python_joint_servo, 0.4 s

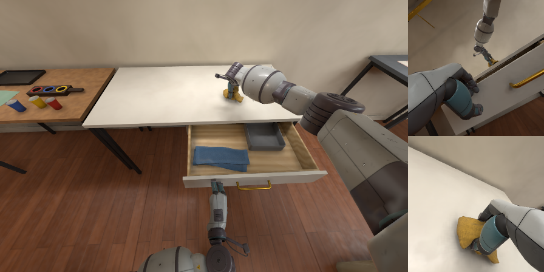R joints 93 27 -79 59 37 -63 71, 989 -234 157, 4 -1 -100, 89 -46 4, 15, tips 21 34 153, 30 70 155, 6 70 154. L joints 22 25 -78 120 -77 -80 83, 377 -71 79, 71 0 -71, -71 0 -71, 33, tips 21 -31 153, 30 -85 155, 6 -85 154. Torso joints 477. Base. Camera 190 -3 748, 61 -3 -80, -5 -100 0
right.servo_j([1.619, 0.466, -1.387, 1.021, 0.644, -1.105, 1.231])
right.gripper.move(0.015)
right.move_thumb(0.021, 0.034, 0.153)
right.move_index(0.030, 0.070, 0.155)
right.move_middle(0.006, 0.070, 0.154)
left.servo_j([0.379, 0.443, -1.360, 2.101, -1.346, -1.402, 1.457])
left.gripper.move(0.033)
left.move_thumb(0.021, -0.031, 0.153)
left.move_index(0.030, -0.085, 0.155)
left.move_middle(0.006, -0.085, 0.154)
torso.move(0.477)
base.move(0.000, 0.000, 0.000)

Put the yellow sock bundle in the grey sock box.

right.servo_j([1.623, 0.473, -1.384, 1.041, 0.637, -1.120, 1.234])
right.gripper.move(0.012)
right.move_thumb(0.021, 0.036, 0.153)
right.move_index(0.030, 0.067, 0.154)
right.move_middle(0.006, 0.069, 0.154)
left.servo_j([0.379, 0.444, -1.360, 2.102, -1.347, -1.402, 1.457])
left.gripper.move(0.034)
left.move_middle(0.006, -0.084, 0.154)
base.move(0.000, 0.000, -0.001)
